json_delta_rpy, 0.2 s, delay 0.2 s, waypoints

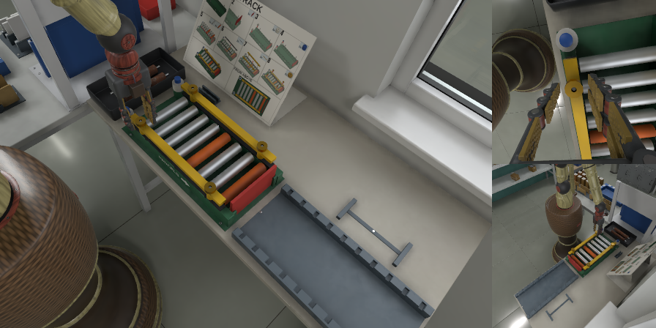R 448 -44 913, -1 0 -100, 96 -29 -1, 46. Camera 59 -618 1694, 48 27 -84, 57 -82 6

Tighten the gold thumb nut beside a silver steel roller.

{"arm": {"position": {"x": 3.6, "y": -0.3, "z": 44.8}}}
